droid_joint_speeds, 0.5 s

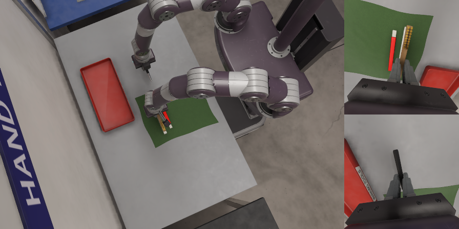R joints 7 44 29 92 -1 15 -95, 437 -234 71, 1 0 -100, -100 1 -1, 12. L joints -25 53 22 75 0 30 -66, 473 -2 81, -1 0 -100, 100 -1 -1, 12. Torso joints 795. Base. Camera 522 322 1462, -8 -21 -98, -92 40 -1

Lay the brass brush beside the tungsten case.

[0.00, 0.00, 0.00, 0.00, 0.03, 0.00, -0.03, 1.00, 0.00, 0.15, 0.01, -0.10, 0.00, -0.07, 0.00, 1.00, 0.000, 0.000, 0.000, 0.000]
